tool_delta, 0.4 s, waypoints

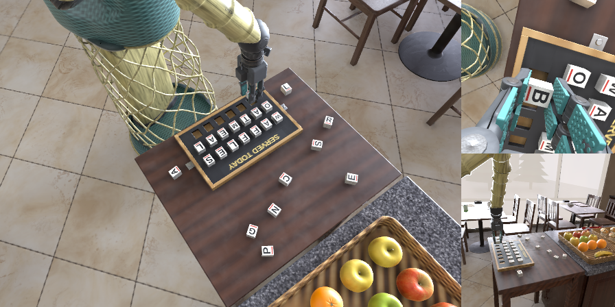R 31 826 653, 0 100 -1, 56 -1 -83, 29. Base. Camera 1768, -4 89 46, 100 4 0

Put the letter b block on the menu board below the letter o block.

R505496517501500499491 B500500500
